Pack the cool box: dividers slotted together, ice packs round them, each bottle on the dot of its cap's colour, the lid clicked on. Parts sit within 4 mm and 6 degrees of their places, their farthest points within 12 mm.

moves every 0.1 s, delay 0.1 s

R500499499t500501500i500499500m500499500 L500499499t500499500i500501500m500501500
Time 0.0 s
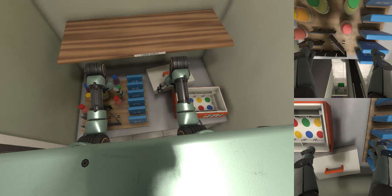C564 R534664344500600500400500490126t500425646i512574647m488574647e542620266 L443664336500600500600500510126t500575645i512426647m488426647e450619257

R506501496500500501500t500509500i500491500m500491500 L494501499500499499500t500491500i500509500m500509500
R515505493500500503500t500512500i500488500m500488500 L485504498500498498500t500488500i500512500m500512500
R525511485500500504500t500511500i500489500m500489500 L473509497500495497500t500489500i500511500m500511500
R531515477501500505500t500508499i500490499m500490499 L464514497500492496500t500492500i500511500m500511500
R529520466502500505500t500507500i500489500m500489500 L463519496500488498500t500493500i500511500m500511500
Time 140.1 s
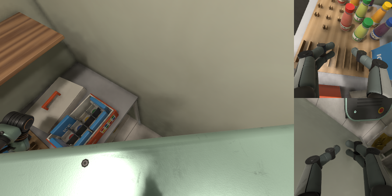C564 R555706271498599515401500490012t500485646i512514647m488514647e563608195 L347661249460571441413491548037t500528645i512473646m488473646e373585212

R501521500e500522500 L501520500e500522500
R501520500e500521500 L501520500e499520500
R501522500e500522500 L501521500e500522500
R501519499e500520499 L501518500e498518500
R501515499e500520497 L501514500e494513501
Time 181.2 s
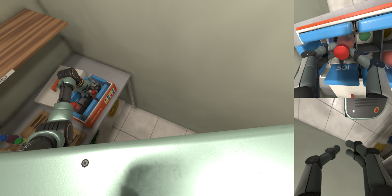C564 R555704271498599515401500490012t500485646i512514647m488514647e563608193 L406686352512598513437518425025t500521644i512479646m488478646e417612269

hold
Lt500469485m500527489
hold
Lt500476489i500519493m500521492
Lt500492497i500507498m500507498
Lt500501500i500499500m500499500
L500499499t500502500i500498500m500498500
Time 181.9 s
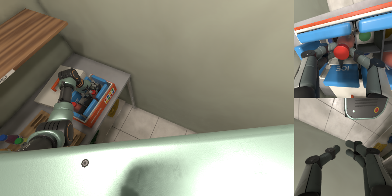C564 R555704271498599515401500490012t500485646i512514647m488514647e562608194 L406686352512598513437518425027t500522644i512479646m488477646e417612269

L500498499t500502500i500497500m500497500
L500491499t500503500i500496500m500496500
L500484499t500507500i500492500m500493500
L499479497i500494500m500495500
L495478492499499500500t500505501
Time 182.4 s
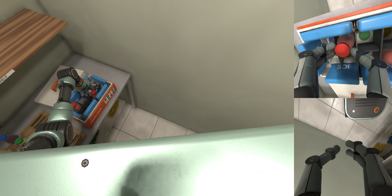C564 R555704271498599515401500490012t500485646i512514647m488514647e563608193 L406682352512598514437518425039t500528645i512472646m488471646e417613267

L486479482499498500500
L478482471499498500500
L470489461499497500500
L466495457499496500500
L464500455499496501500
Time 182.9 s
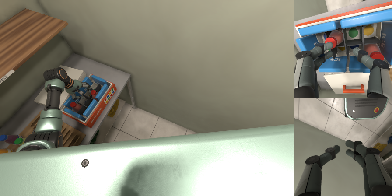C564 R555704271498599515401500490012t500485646i512514647m488514647e563608193 L396674340511599513440517422045t500532646i512470646m488469646e404614252

L464502454499496501500
L465504454499496500500
L466505455499496500500
L466506454499496501500
L466507455499496501500
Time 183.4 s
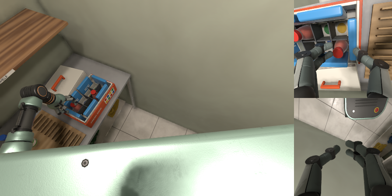C564 R555704271498599515401500490012t500485646i512514647m488514647e563608194 L378677317509599512445515418045t500532646i512470646m488469646e387605231

L467509455500496500500
L467511454500495500500
L467513454500495500500
L468513456500496501500
L469513454500496501500
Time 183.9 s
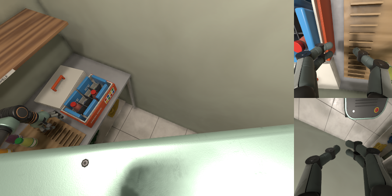C564 R555704271498599515401500490012t500485646i512514647m488514647e563608194 L360682294508599512452514413045t500532646i512470646m488469646e375589217

L471512455500496501500
L470513454499495501500
L470513453500495502500
L471512452500495502500
L473511452500495503500
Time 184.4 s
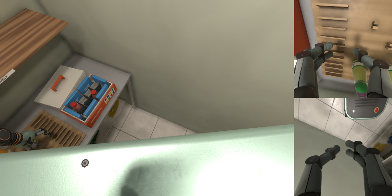C564 R555704271498599515401500490012t500485646i512514647m488514647e563608194 L344690270505599513459513410045t500532646i512470646m488469646e370579210

L473510452500495503500
L473509451500495503500
L474506451500495504500
L474504450500494505500
L473501450499494505500
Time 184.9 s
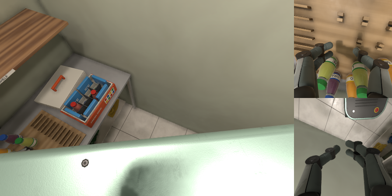C564 R555704271498599515401500490012t500485646i512514647m488514647e563608194 L330694246498599513467512406045t500532646i512470646m488469646e370575205

L472498452499494506500
L469493457499494507500
L465487463500494508500
L463482476499495508500
L463479487499496508500
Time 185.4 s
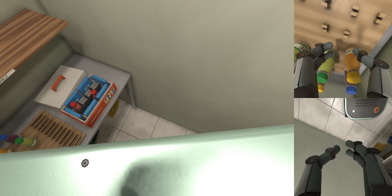C564 R555704272498599515401500490012t500485646i512514647m488514647e563608194 L313691224486598512476508403045t500532646i512470646m488469646e370573203

L468480497499497507500
L476484501499498505500
L487490502
hold
hold
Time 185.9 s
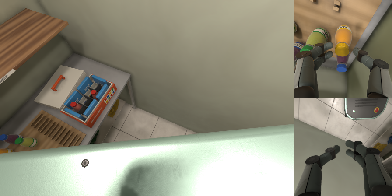C564 R555704271498599515401500490012t500485646i512514647m488514647e563608194 L300684222477597509479505402045t500532646i512470646m488469646e369571205

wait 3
L501499501
hold
L502499501
hold
hold
L499499501
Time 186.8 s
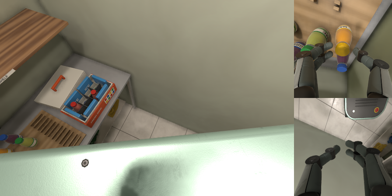C564 R555704272498599515401500490012t500485646i512514647m488514647e563608194 L300684222477597509479505402045t500532646i512470646m488469646e369571205

L498500501t500495499i500503500m500503500
L498503501t500499500i500501501m500502501
L500505500t500494499i500504500m500504500
L501506500t500501500i500500501m500500501
L501504500
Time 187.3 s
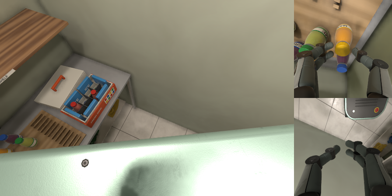C564 R555704271498599515401500490012t500485646i512514647m488514647e563608194 L299686222477597509479505402039t500528645i512472647m488472647e370576206

Li500499500m500499500
L501500500
hold
hold
hold
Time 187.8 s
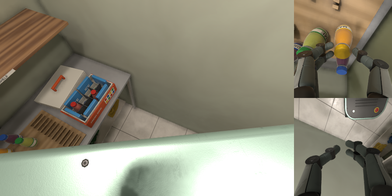C564 R555704272498599515401500490012t500485646i512514647m488514647e563608194 L299687222477597509479504402041t500530645i512471647m488471647e371577206

hold
hold
L501498500
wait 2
L501498501
hold
Lt500493500i500508500m500509500
L501500500t500497500i500503500m500503500
Lt500486496i500511497m500511497
Lt500496501i500505500m500505500
